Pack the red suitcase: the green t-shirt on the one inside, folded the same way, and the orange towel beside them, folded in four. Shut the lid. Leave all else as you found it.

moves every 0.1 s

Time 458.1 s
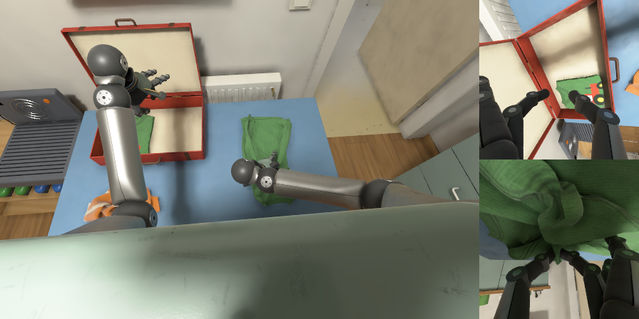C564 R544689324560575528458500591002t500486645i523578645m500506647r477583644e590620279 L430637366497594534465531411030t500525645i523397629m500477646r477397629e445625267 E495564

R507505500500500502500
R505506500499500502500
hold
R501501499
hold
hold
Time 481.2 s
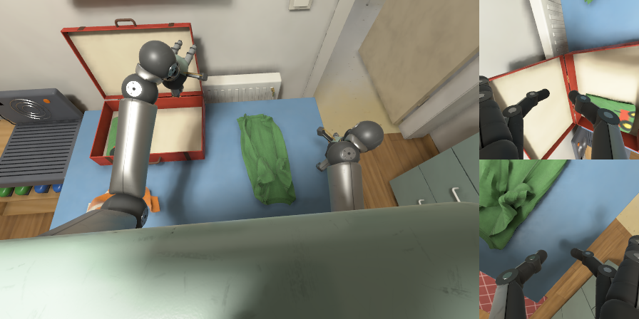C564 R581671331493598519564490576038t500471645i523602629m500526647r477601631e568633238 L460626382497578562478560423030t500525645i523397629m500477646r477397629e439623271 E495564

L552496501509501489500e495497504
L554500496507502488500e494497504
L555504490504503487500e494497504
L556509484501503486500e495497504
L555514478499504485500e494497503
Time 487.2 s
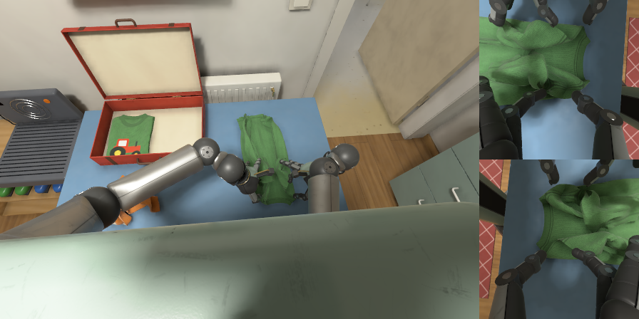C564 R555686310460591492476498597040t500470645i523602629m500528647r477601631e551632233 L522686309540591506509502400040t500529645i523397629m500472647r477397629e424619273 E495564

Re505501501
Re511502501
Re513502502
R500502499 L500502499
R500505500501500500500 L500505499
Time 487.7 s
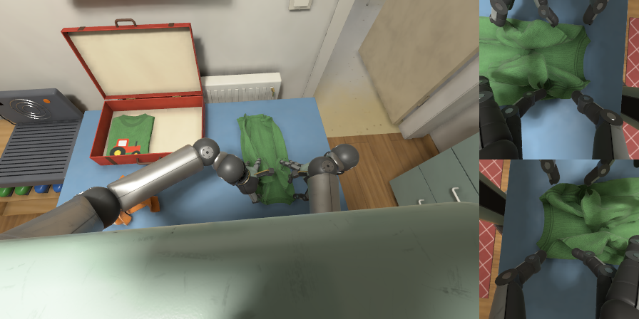C564 R555687310460591492476497597040t500470645i523602629m500528647r477601631e554633234 L522687309540591506509502400040t500529645i523397629m500472647r477397629e424619273 E495564

R499508501 L500508499501500500500
R498510501501501500500e496500506 L500510500
R498511501e497500507 L500511500501499500500
R498511501e494499507 L501511500
R498510501501501500500e494499507 L501510499501500500500
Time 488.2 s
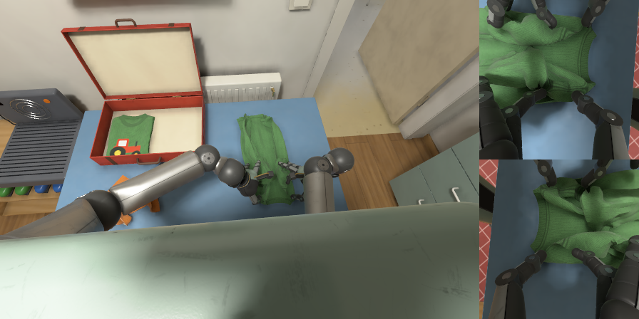C564 R554693311460591494477496597040t500470645i523602629m500528647r477601631e551632236 L522693309540591507510504401040t500529645i523397629m500472647r477397629e425620271 E495564

R498508500 L501508500
R499505500 L500505500
L500502499501500500500
hold
hold
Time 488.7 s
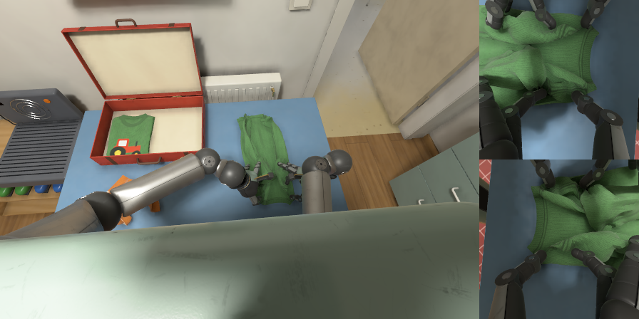C564 R554694311460591495478496597040t500470645i523602629m500528647r477601631e550632238 L523694310540591508510505401040t500529645i523397629m500472646r477397629e425620271 E495564

R500501499
Re504501503 L500502499
R500501499m500501500
Lt500501500
Rt500500499
hold
Rt500502500m500499500 Lt500499500m500501500
Rt500504500m500495500 Lt500495500m500505500
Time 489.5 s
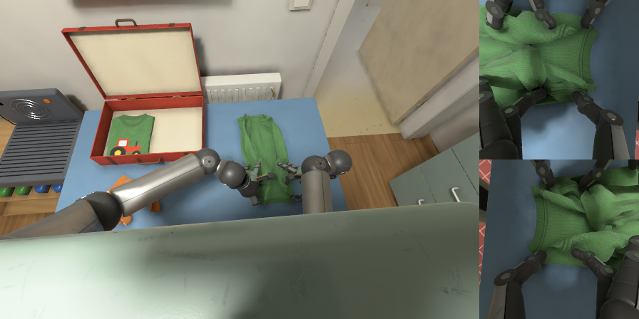C564 R554695311460591495478495597040t500471644i523602629m500528646r477601631e551632238 L523695310540591508510505401040t500529645i523397629m500472646r477397629e425620271 E495564

hold
Rt500504500
Rt500504500m500495500 Lt500495500m500505500
R500501499t500504500
Rt500504500m500495500 Lt500495500m500505500
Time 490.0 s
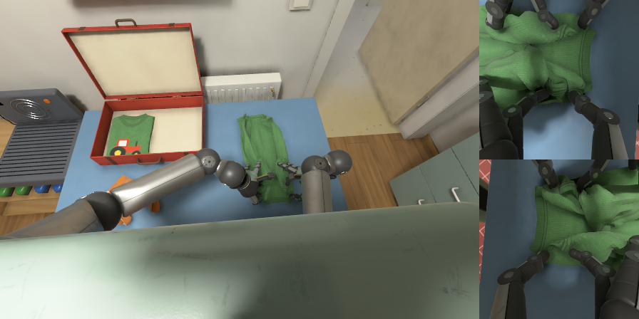C564 R554695311460591495478495597031t500475645i523602629m500524646r477601631e551632238 L523695310540591508510505401030t500524645i523397629m500476646r477397629e425620271 E495564

Rt500504500m500495500 Lt500495500m500505500
Rt500504500m500495500 L499501499m500505500
Rt500504500m500495500 Lt500495500m500505500
Rt500504500m500495500 Lt500495500m500505500
Rt500504500m500494500 Lt500495500m500506500
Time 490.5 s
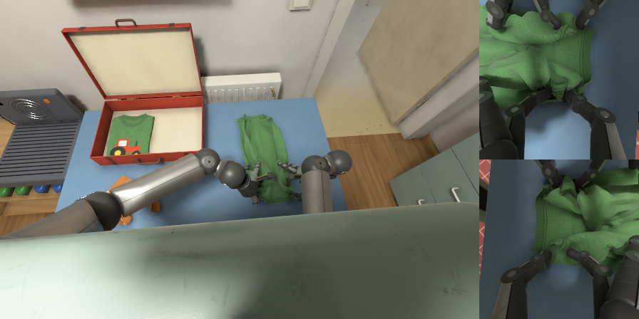C564 R554695311460591495478495597023t500480645i523602629m500520647r477601631e551632238 L523695310540591509510505401020t500518645i523397629m500480647r477397629e425620271 E495564

Rt500505500 Lt500495500
Rt500505500m500494499 Lt500495500m500506499
Rt500505500m500493499 Lt500495500m500507499
Rt500505500 Lt500495500
Rt500505500 Lt500494500m500506500
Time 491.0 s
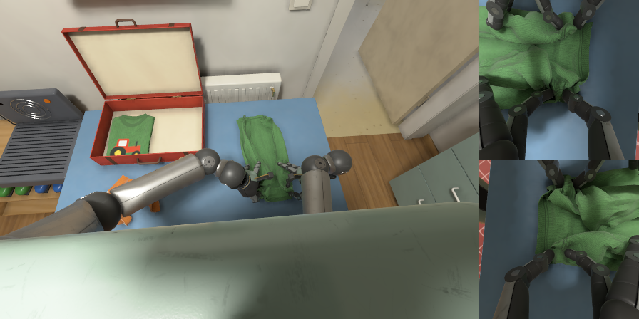C564 R554695311460591495478495597014t500484645i523602629m500516647r477601631e551632238 L523694310540591509510505401011t500513645i523397629m500484647r477397629e425620271 E495564

Rt500506500m500499500 Lt500494500m500506500
Rt500506500 Lt500494499m500501499
Rt500506499 Lt500493499m500501499
Rt500507499 Lt500493499
Rt500507499
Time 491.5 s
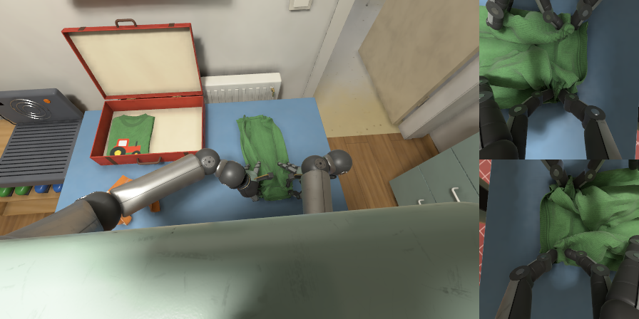C564 R554695311460591495478495597009t500489646i523602629m500516647r477601631e551632238 L523694310540591509510505401005t500507646i523397629m500484647r477397629e425620271 E495564

Rt500506499 Lt500496498m500507498r500501501
Rt500506499 Lt500491495i500503503m500516494r500504503
Rt500504498m500493498r500501499 Lt500486492i500506505m500524489r500506505
Rt500509495i500497503m500484494r500499501 Lt500485492i500506505m500524489r500506505
Rt500514492i500494505m500476489r500495504 Li500506505r500506505
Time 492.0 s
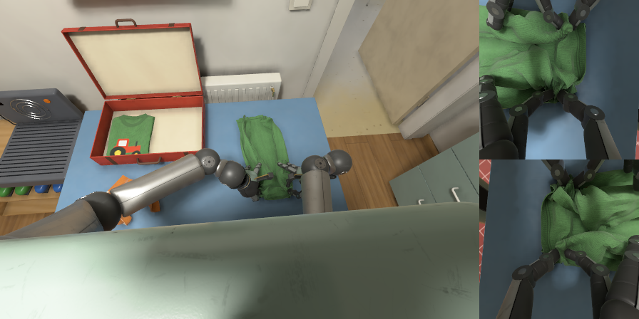C564 R554695311460591495478495597004t500494645i523601630m500515647r477600631e551632238 L523695310540591509510505401001t500505645i523403634m500486646r477403634e425620271 E495564

Rt500515492i500494505m500476489r500493506 Li500506505r500506505
Rt500514493i500494505r500493506 Li500506505r500507505
Ri500494505r500494505 Li500506504r500507504
Ri500494505r500494504 Li500504503r500507504
Ri500494504 Li500503502r500507504
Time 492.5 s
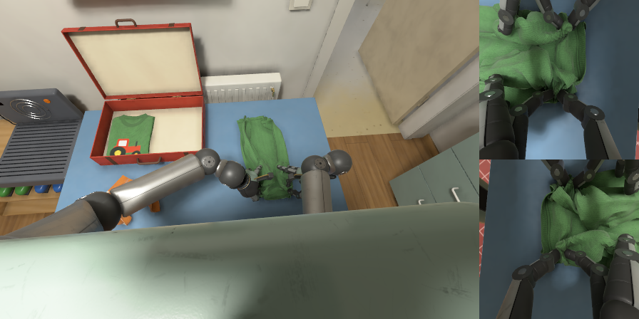C564 R554695311460591495478495597003t500494644i523593637m500514646r477592638e551632238 L523695310540591509510505401001t500505645i523410639m500486646r477412640e425620271 E495564

Rr500497502 Li500503502r500507504
Rr500495503 Li500501501r500507504
Li500501501r500506503
Ri500503498
Rr500496502 Li500500499
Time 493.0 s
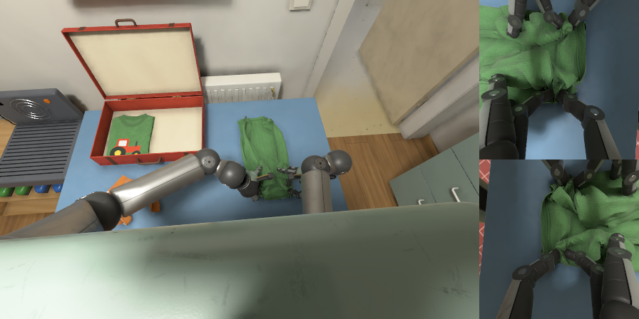C564 R554695311460591495478495597003t500494644i523585642m500514646r477588641e551632238 L523695310540591509510505401001t500505645i523412641m500486646r477419644e425620271 E495564

Rr500496502 Li500499499r500503501
Rr500495502 Li500501500
Rr500495503 Li500505503
Rr500494503
Rr500494503 Li500505502
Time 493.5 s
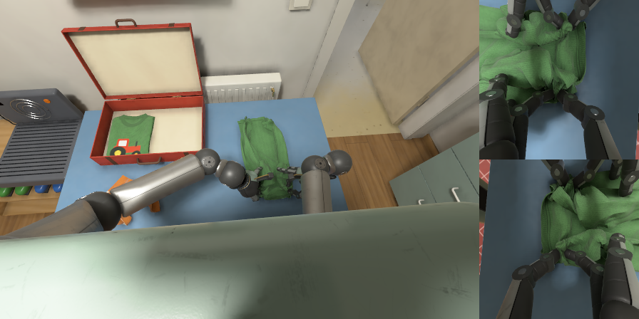C564 R554695311460591496478495597003t500494644i523586642m500514646r477585642e550632238 L523695310540591509510505401001t500505645i523417643m500486646r477420644e425620271 E495564

Rr500495503 Li500502501
Rr500495503 Li500502501
Li500503501
Rr500496502 Li500502501
R501500499 L499500499i500502501
R501495499500500500500 L499496499500500500500i500502501
R500490499 L500491500501500500500
R500487500501500500500r500497501 L500487500i500501500
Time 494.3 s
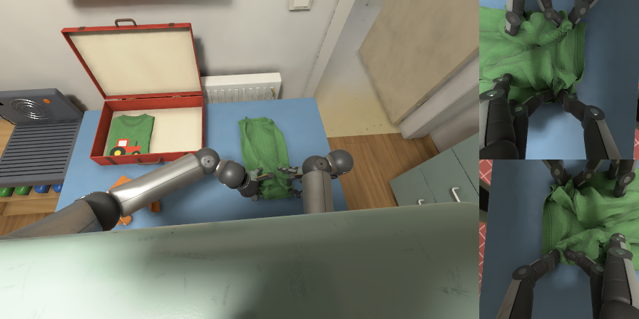C564 R554692311460591496478494597003t500494644i523586642m500514646r477582644e552633237 L522693310540591509510506401001t500505645i523422645m500486646r477422645e424620270 E495564

R500486501502500500500r500497501 L499485501502500500500i500501500
R500484503502501500500r500497501 L499484503
R500483504502501500500 L499483504502501500500
R500482505502500501500 L500481504502501500500
R500481505503500501500 L499481505503500501500
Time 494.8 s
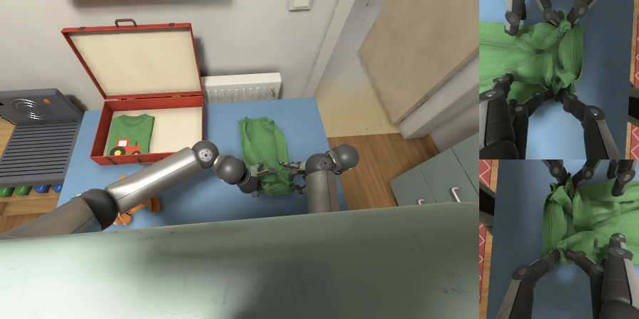C564 R554684313459591500478491597003t500494644i523586642m500514646r477578645e556633235 L522684311540591512509509401001t500505645i523423645m500486646r477422645e423619272 E495564

R500480506504500500500 L499480506503500501500
R499479508504501500500 L498480506504501500500e497494509
R498478511505502501500 L497478509505501500500
R497477514505502501500e506501507 L496477512505500501500
R496476516506502501500e506500510 L496476515506500501500
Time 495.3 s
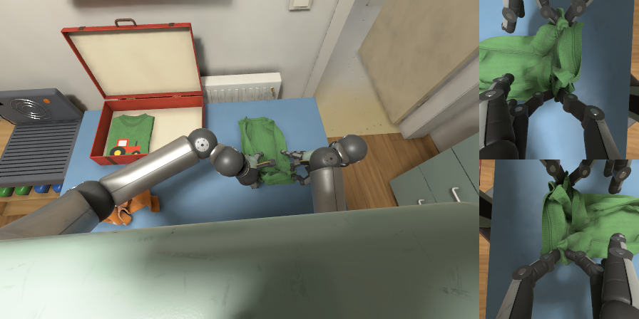C564 R554673319459591508480483597002t500494644i523586642m500514646r477578645e559633236 L521673317539590519508517402001t500505645i523423645m500486646r477422645e422616276 E495564

R497477518506502501500e503500512 L496477517506500500500
R496479519506502501500 L495479518506500500500
R495482519506502501500 L494482517505500501500
R496485518505502501500 L495485516505500501500
R497488517504502501500 L496487517504500500500
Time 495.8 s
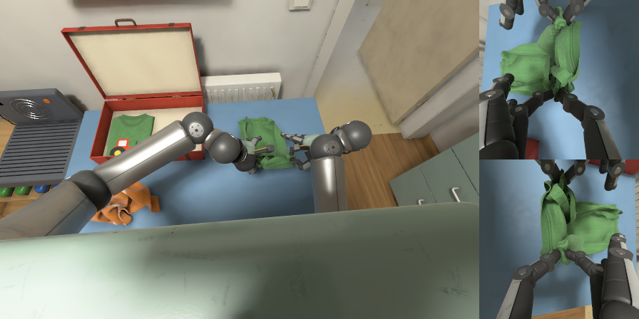C564 R552663328458589518484473595002t500494644i523586642m500514646r477578645e559633242 L518663325538588527508526404001t500505645i523423645m500486646r477422645e421612281 E495564

R496489517503503501500 L496490516503500500500
R496490517503503501500 L495491515503500500500
R497492515503502501500 L495492514503500500500
R497493515503502501500 L496493514503500500500
R497494514503503501500 L497494513503500500500
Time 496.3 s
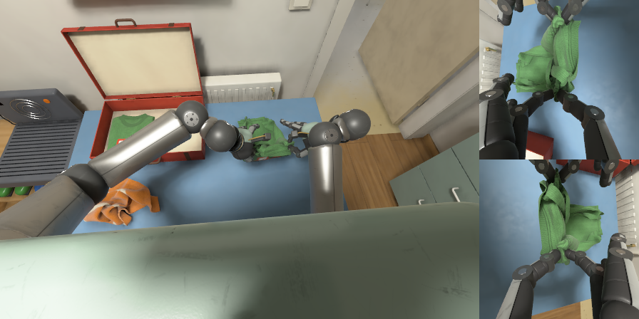C564 R550658338457587525489468594002t500494644i523586642m500514646r477578645e556632249 L516658334538586533508532406001t500505645i523423645m500486646r477422645e420610283 E495564

R497495513 L496495512
R497497511502502500500 L496497510502500501500
R498498509 L497498508502500501500
R499499504 L499499504
hold
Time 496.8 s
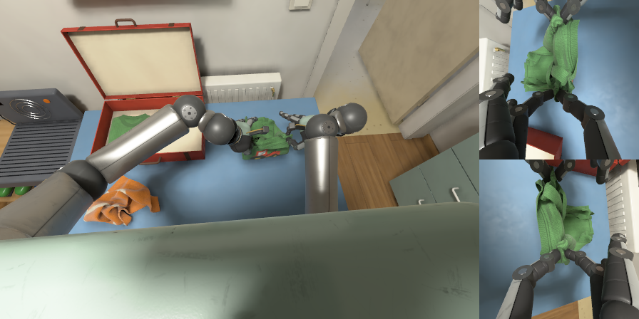C564 R548657345457586529492465593002t500495644i523586642m500515647r477578645e552632253 L514657340538586536508535407001t500505644i523423645m500486646r477422645e419608284 E495564

hold
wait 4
L499499498
hold
hold
hold
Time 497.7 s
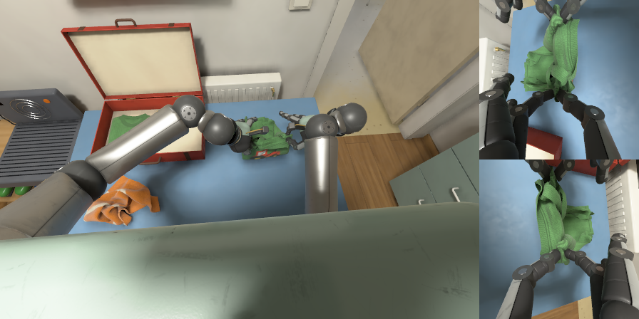C564 R548657345457586529492464593002t500495644i523586642m500515647r477578645e552632253 L514657340538585536508535407001t500505644i523423645m500486646r477422645e419608284 E495564

B502500500
B512500500
R500499500 B524501499
B531501499
B529501499
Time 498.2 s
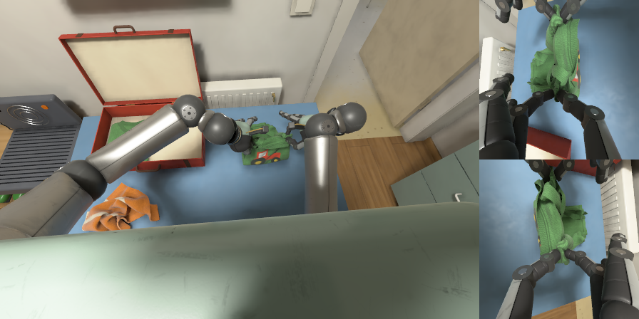C564 R548657345457586529492465593002t500495644i523586642m500515647r477578645e552631252 L514657341538586536508535407001t500505645i523423645m500486646r477422645e419608283 E495564

L500500500 B518500500
hold
hold
hold
hold
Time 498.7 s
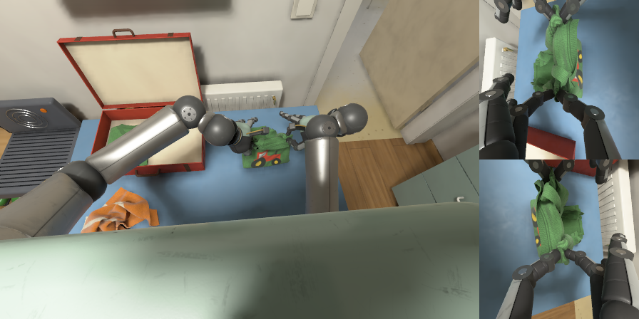C564 R548656345457585530492464593002t500495644i523587642m500515647r477578645e552632254 L514656340538585536508536407001t500505645i523423645m500486646r477422645e419609285 E495564

hold
hold
hold
hold
hold
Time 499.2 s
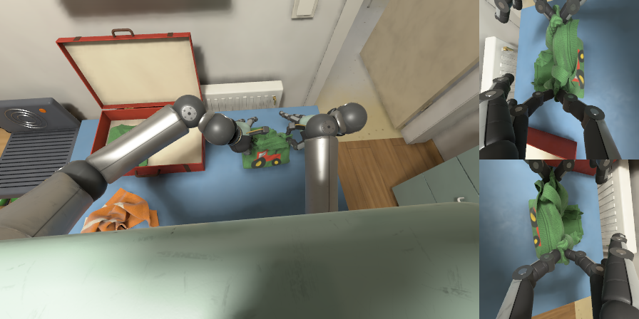C564 R548656344457586529492465593002t500495644i523587642m500515647r477578645e552632253 L514657340538585536508535407001t500505645i523423645m500486646r477422645e419608284 E495564

hold
hold
hold
hold
hold
hold
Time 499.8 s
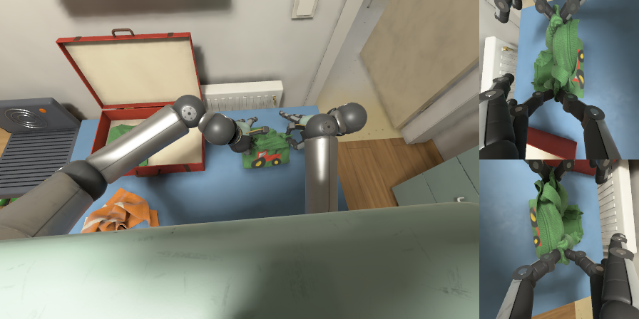C564 R548656345457586529492464593002t500495644i523587642m500515647r477578645e552632253 L514657340538585536508535407001t500505645i523423645m500486646r477422645e419608284 E495564

L500499499
hold
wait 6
R498501505499498500500 L498501504499500500500
R496503510498497499500 L496503509498500500500
R495505514497496499500 L494506513497500499500
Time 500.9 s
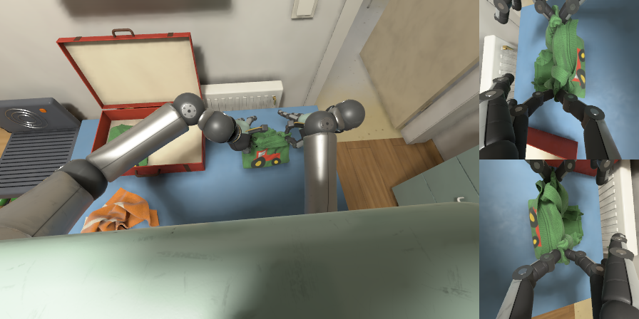C564 R548657347457586527491465593002t500495644i523587642m500515647r477578645e552631257 L514657342538586535508535406001t500505645i523423645m500486646r477422645e419608285 E495564

R495507515497495499500 L494507514497500499500
R495508516497495499500 L494507515497499500500
R494509517497495499500 L494508515497499500500
R494510518497494499500 L494511516497500500500
R494512518496494499500 L494513516496500499500
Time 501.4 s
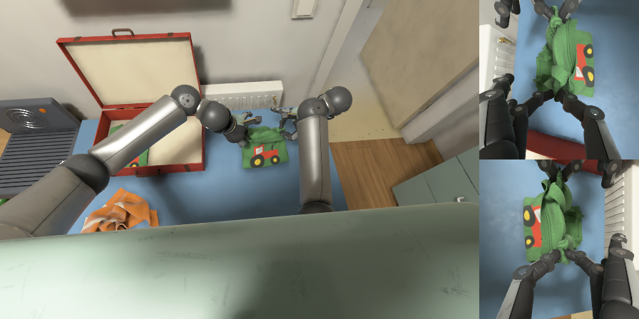C564 R545663356456588517480472594002t500494644i523587642m500514646r477578645e550628268 L510663351538588529509528404001t500505645i523423645m500486646r477422645e421606288 E495564

R495515519496497499500 L494514517496500499500
R495517520496499499500 L494516518496500500500
R495519520496500499500 L495519519496500500500
R495520520496500499500 L495521518495500500500
R495519517496500499500 L495520515496500500500
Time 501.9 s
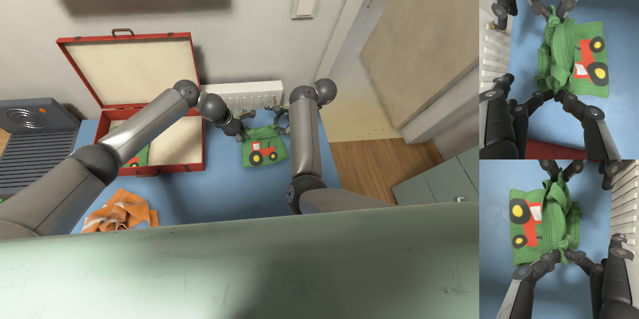C564 R542673367457590507477481595002t500494644i523587642m500514646r477578645e545620282 L508673361539590521509519402001t500505645i523423645m500486646r477422645e427604292 E495564

R496517513496500499500 L497517512496500499500
R497515509497500500500 L498515508497500499500
R498513506498500500500 L498513506497499500500
R499511505498500499500 L498512504
R499510504498500499500 L498510503498500500500
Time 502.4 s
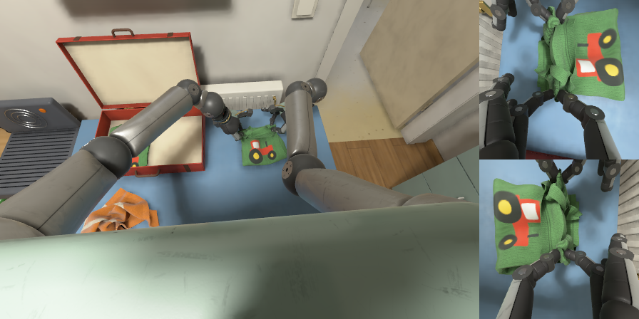C564 R540682373457590501476487596002t500494644i523587642m500514646r477578645e542613292 L506682366539591516510513401001t500505645i523423645m500486646r477422645e434602295 E495564

R499508503498501500500 L499508502498500500500
R499507501498500500500 L499507502498500500500
R500505501499500499500e503491512 L500506500498500500500
R500504500499500499500e502492510 L500504499
L499502499499500500500
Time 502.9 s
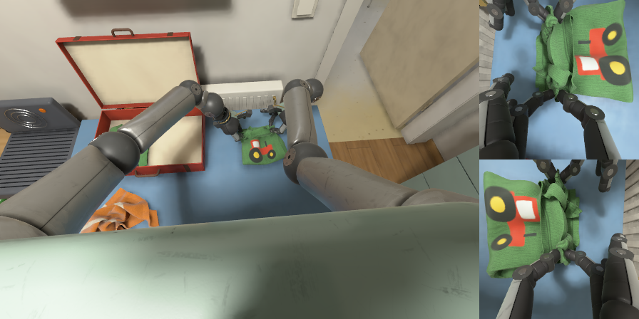C564 R540686374458591498476491597002t500494644i523587642m500514646r477578645e543609296 L506686367540591512510509401001t500505645i523423645m500486646r477422645e438600297 E495564

R500500498
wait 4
R501499498
hold
hold
hold
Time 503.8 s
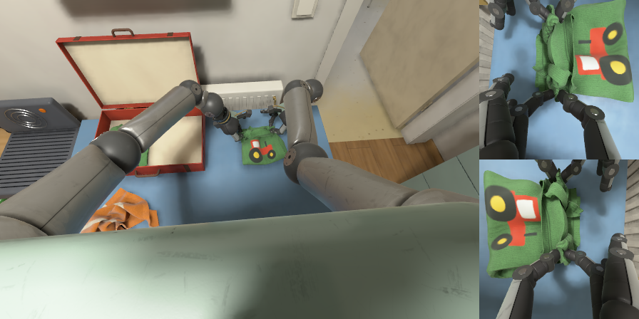C564 R540686374458591498476491597002t500494644i523587642m500514646r477578645e543609296 L506686367540591512510509401001t500505645i523423645m500486646r477422645e439600297 E495564

R502493493 L501493494501500500500
R504487488502500500500 L502486489503500500500
R505483485503500500500 L502483486504500501500
R504482484504500501500 L503482485504500501500e484503494
R504482483504500501500 L504483485503500500500
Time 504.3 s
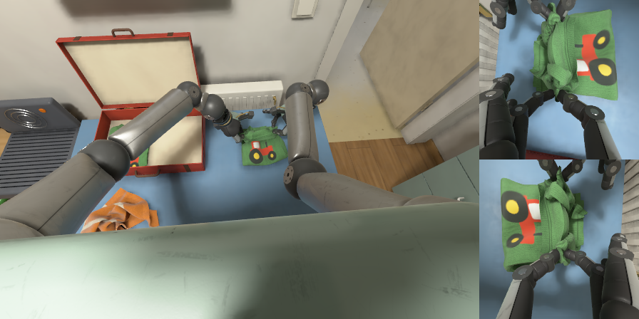C564 R542680369458591502477487596002t500494644i523587642m500514646r477578645e544616288 L507680362539591516509514401001t500505645i523423645m500486646r477422645e431603294 E495564

R505483482504500500500 L503483484503500500500
R505484481504500500500 L504483483504500500500
R505484480504500501500 L505483481505500500500
R505484478504500501500 L504485479505500500500
R506486476504500501500 L505486477504500500500
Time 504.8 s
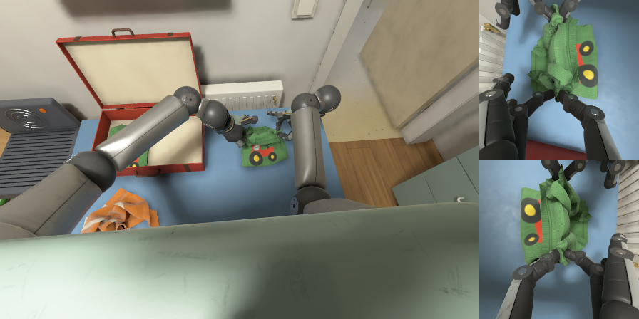C564 R544671359457590510477479595002t500494644i523587642m500514646r477578645e549625274 L509671353539589524510521403001t500505645i523423645m500486646r477422645e423607288 E495564

R506487473503500501500 L506487475503500501500
R507487470502500501500 L506487472502501501500
R507488468502500500500 L506488471502501500500
R507489469503500500500 L507490471503500500500
R505492475e500505476 L505492476503500500500
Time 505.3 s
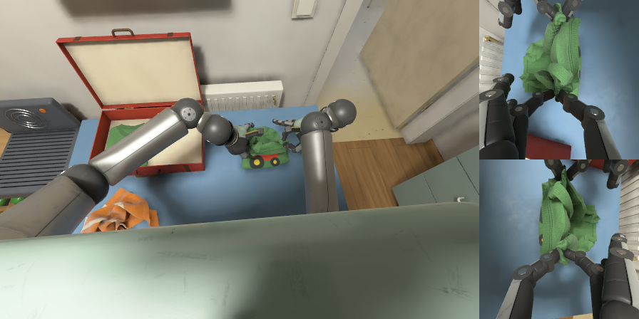C564 R548665343457589515477473594002t500494644i523587642m500514646r477578645e555631256 L513665339538588528509527404001t500505645i523423645m500486646r477422645e419610282 E495564

R503495484502500501500e496502485 L503495485502500500500
R500500496500500500500e498500498 L501499497500500500500
R499505506497500500500 L499505506497500500500
R498509514495499500500 L497509514496500500500
R496512518496499500500 L496512518496500500500
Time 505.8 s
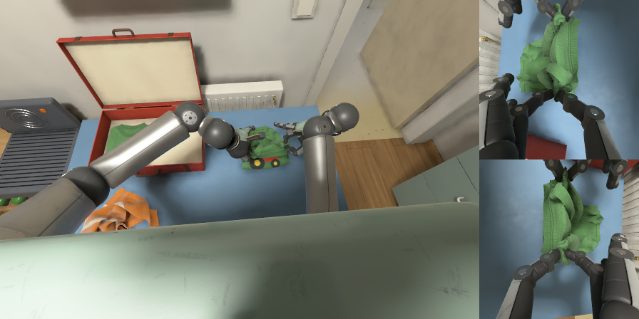C564 R548665342456589514477474594002t500494644i523587642m500514646r477578645e554631257 L513665337538588527509526404001t500505645i523423645m500486646r477422645e420611282 E495564

R496514520496500499500 L495514520496500499500
R496515519496500499500 L495515519496500499500
R496514517497500500500 L496514517496500500500
R496513515497500500500 L497513515496500500500
R497513513497500499500 L498513513497500500500
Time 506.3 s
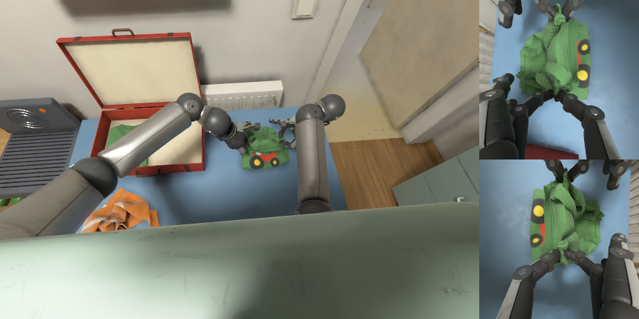C564 R546674353457590506477483596002t500494644i523587642m500514646r477578645e549627269 L511674348539590519509517402001t500505645i523423645m500486646r477422645e425609286 E495564

R498513512497500499500 L497513512497500500500
R497513511497500499500 L498512511497500500500
R498512511497500499500 L498512510497500499500
R498512510497500500500 L498513508498500499500
R498511509498500500500 L498512508498500500500
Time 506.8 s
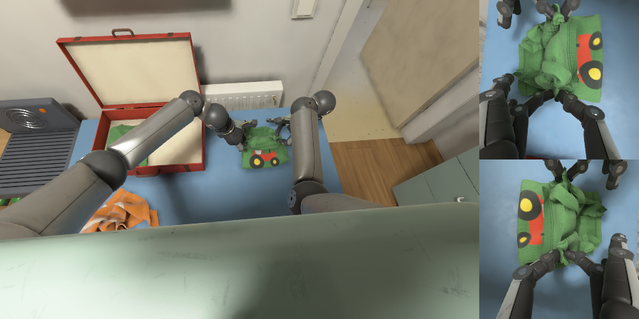C564 R545681359458591501476488596002t500494644i523587642m500514646r477578645e546622279 L510681354540591514509512401001t500505645i523423645m500486646r477422645e430607290 E495564

R499510508498500499500 L498511507498500500500
R499509507 L499509506498500500500
R499506503499500500500 L498506503
R499501500
hold
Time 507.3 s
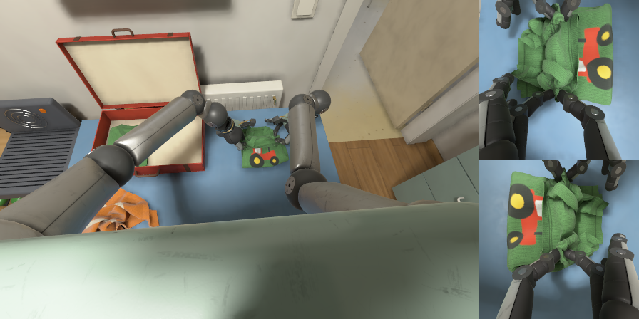C564 R544686362458591497476492597002t500494644i523587642m500514646r477578645e545619284 L509686357540591512509509401001t500505645i523423645m500486646r477422645e434605292 E495564

hold
hold
Rt500513493i500503498m500478490 Lt500487493i500499500
Rt500506496i500504497m500485493r500506497 Lt500494496i500493497m500516493r500494497
Rt500491499i500507495m500499498r500516491 Lt500509499i500484491m500501498r500486492
R500499499t500482500i500512491m500509500r500518489 Lt500519500i500483490m500491500r500479487
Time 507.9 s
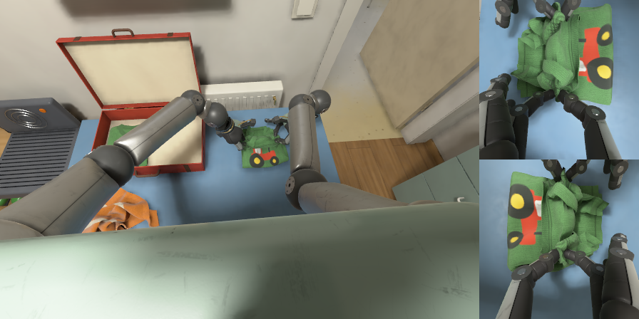C564 R544686362458591497476492597003t500493644i523587641m500514646r477581644e545619284 L509686357540591512509509401002t500506645i523419644m500486646r477419643e434605292 E495564

Rt500481501i500512491m500511501 Lt500520501i500485490m500488501r500485490
Rt500484501m500512502r500511492 Lt500516501i500488491r500490493
Rt500493501m500505501r500508494 Lt500508500m500495501r500494495
Rt500498500i500504497 Lt500503500
Ri500504496m500499500 Lr500497498
